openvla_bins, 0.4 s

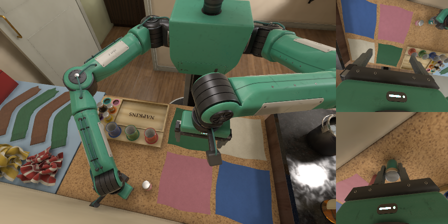R -191 340 698, 3 53 85, -86 -42 29, 35. L 91 85 465, 3 52 85, -98 -14 12, 110. Base. Camera 817, -3 -53 -85

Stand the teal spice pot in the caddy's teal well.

126 101 86 128 128 128 73 128 128 128 128 128 128 255 128 128 128
